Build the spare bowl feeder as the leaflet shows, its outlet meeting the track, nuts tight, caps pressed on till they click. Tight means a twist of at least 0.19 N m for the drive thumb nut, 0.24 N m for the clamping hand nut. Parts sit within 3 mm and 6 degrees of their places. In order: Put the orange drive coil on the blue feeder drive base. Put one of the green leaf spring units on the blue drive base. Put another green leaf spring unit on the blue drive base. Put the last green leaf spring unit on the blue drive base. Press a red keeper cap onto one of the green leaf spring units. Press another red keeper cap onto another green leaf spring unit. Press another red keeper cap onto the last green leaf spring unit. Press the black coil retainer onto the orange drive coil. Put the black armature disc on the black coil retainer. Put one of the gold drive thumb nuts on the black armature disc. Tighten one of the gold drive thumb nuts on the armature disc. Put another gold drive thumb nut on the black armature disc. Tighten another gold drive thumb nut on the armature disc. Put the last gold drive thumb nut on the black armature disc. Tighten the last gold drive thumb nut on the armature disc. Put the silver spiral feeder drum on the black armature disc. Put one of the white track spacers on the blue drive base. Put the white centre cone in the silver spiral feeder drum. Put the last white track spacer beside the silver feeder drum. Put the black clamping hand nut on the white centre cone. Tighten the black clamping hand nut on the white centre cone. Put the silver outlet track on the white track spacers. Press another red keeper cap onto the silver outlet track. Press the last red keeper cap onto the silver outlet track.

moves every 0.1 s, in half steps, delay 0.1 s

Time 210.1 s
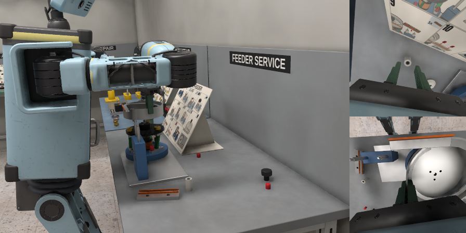C515 R473574549500600501457499590004e504527478 L460611647500600500541500409037e393525667

R498510501
R498510501503500501500
R498508501
R498508501
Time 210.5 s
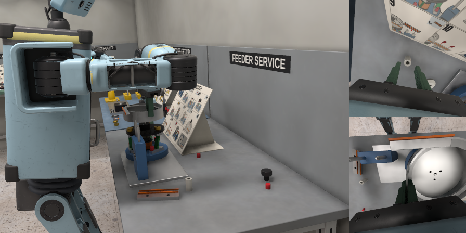C515 R473577549500600502456499590004e504529478 L460611647500600500541500409037e393525666

R500508500
R500508500
R498508501
R498508501
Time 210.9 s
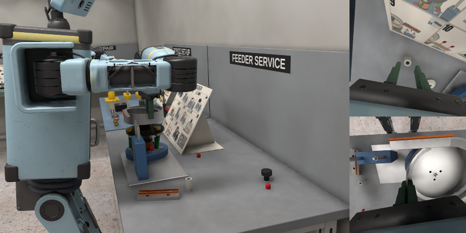C515 R473579549500600502456499590004e504530478 L460611647500600500541500409037e393525667

R498508501
R498508501
R498508501
R500506500
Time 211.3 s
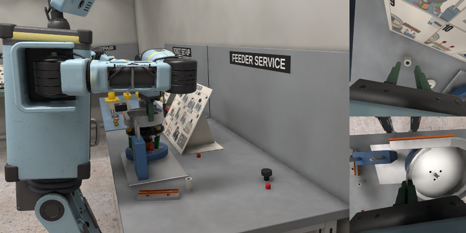C515 R473581549500600502456499590004e504531478 L460611647500600500541500409037e393525667

hold
hold
R498498501
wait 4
R497496504
hold
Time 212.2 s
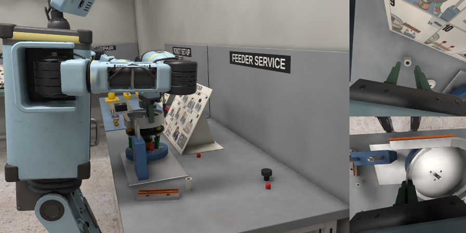C515 R473582549500600502456499590004e504532478 L460611647500600500541500409037e393525667

L500500500
hold
hold
R496500502501500502512 L500506500
L498514501
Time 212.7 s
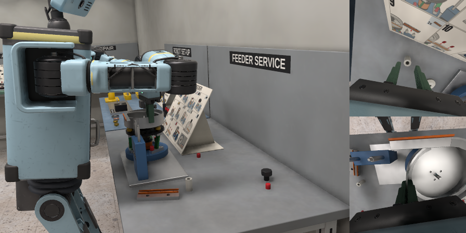C515 R473582549500600501456499590004e504532478 L460611647500600500541500409037e393525666

L498528501
R500500500 L499538498
L499540498
L500538500
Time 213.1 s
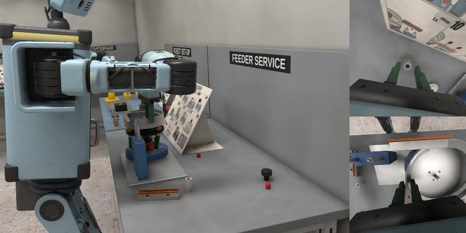C515 R473582549500600501456499590016e504532478 L460617647500600500541500409037e395526666

L500526500
L500512500
hold
hold
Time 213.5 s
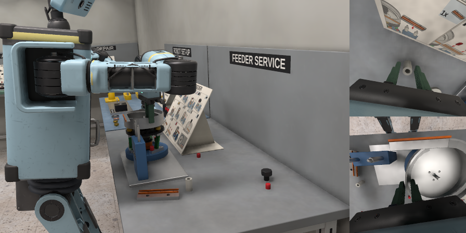C515 R473582549500600502456498590016e504532478 L460622647500600500541500409037e397528666

L500500500500500500463
hold
hold
hold
hold
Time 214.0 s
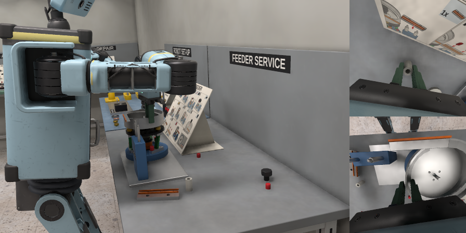C515 R473582549500600502456498590016e504532478 L460622647500600500541500409021e397528666

hold
hold
hold
R502500499
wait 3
R500496500 L500496500
R500488500 L499488498
R500474500 L500474491
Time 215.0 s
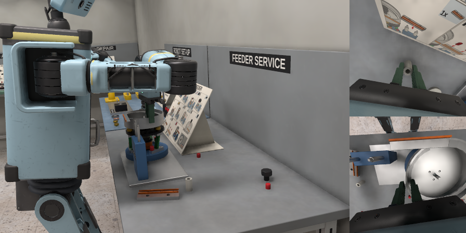C515 R473582549500600502456498590016e504532478 L460622647500600500541500409021e397527666

R501464497 L501460481
R506462490 L501446463
R513468477 L500436445
R523490458 L502432431
